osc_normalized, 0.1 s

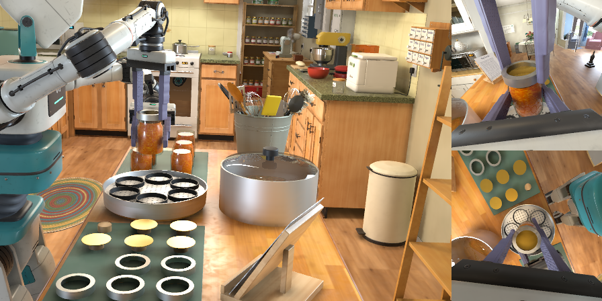R 407 -84 272, 0 0 -100, -80 60 0, 73. L 406 -105 200, 0 -94 -34, -100 -1 0, 72. Camera 496 -1515 561, 8 96 -26, 100 -7 5

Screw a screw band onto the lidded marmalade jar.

[-0.001, -0.001, -0.016, 0.000, 0.000, -0.031, 0.02, 0.000, 0.000, 0.000, 0.000, 0.000, 0.000, 0.04]
